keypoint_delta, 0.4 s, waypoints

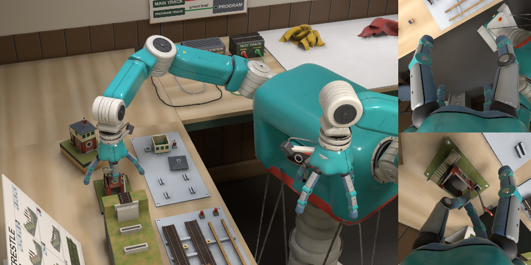R -225 1031 1321, 0 100 0, 30 0 -95, 0, tips 0 -6 123, 76 0 122, 0 6 123, -75 0 121. L 263 786 954, 0 100 0, -60 0 80, 126, tips 0 73 123, 73 0 123, 0 -73 123, -73 0 123. Base. Camera 1919, 0 56 83, 100 -1 0

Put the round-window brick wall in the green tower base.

R501522500t500511494i500500500m500484490r500500500 L500500500 B500500500
